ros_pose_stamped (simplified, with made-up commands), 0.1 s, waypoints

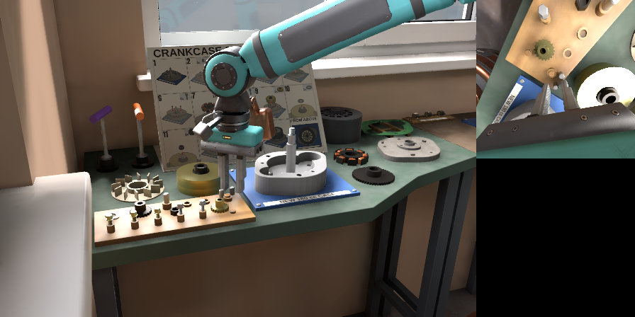R 737 -93 32, 0 0 -100, 97 -26 0, 22. Base. Camera 611 690 396, 14 -92 -36, -99 -14 -1
pose: {position: {x: 0.7375, y: -0.0932, z: 0.0315}, orientation: {x: -0.793, y: -0.610, z: -0.001, w: 0.001}}
gripper: {position: 0.0224}
base: {forward: 0.0000, left: 0.0000, turn_left: 0.000}

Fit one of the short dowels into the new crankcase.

pose: {position: {x: 0.7378, y: -0.0929, z: 0.0310}, orientation: {x: -0.788, y: -0.615, z: 0.001, w: -0.001}}
gripper: {position: 0.0004}
base: {forward: 0.0008, left: 0.0002, turn_left: 0.000}
